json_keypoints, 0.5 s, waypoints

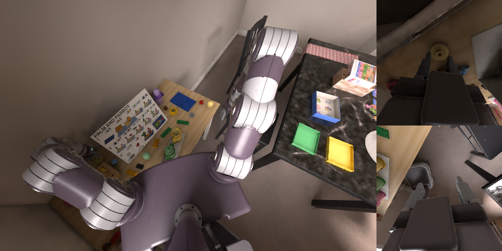R 334 -386 248, 0 0 -100, 0 -100 0, 80. L 417 484 55, 0 -1 -100, 0 -100 1, 40. Base. Camera 3 -20 939, 44 -15 -89, -32 -95 0
{"right": {"points": [333.1, -385.8, 368.3, 333.6, -335.6, 248.2, 333.6, -436.1, 248.3]}, "left": {"points": [417.1, 485.0, 175.2, 416.7, 454.2, 55.4, 416.7, 514.2, 55.0]}, "base": [0.0, 0.0, 0.000]}

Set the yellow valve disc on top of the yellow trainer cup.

{"right": {"points": [333.2, -385.9, 368.2, 333.6, -335.8, 248.1, 333.6, -436.3, 248.3]}, "left": {"points": [416.6, 484.0, 145.7, 416.1, 453.0, 26.0, 416.1, 513.0, 25.5]}, "base": [0.1, 0.0, 0.000]}
